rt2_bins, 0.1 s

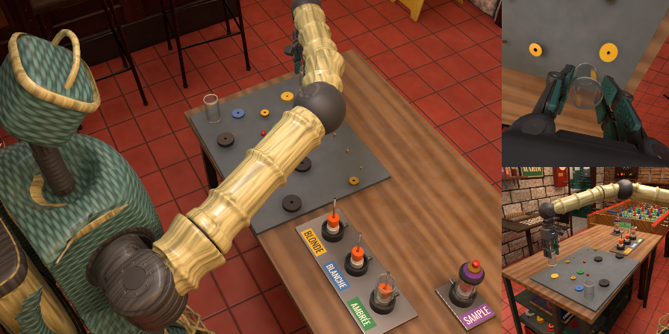R 884 210 971, 1 0 -100, 24 97 0, 43. Base. Camera -52 -792 2124, 37 54 -76, 77 -63 -7

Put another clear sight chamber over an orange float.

0 118 113 133 128 128 128 178 128 128 128
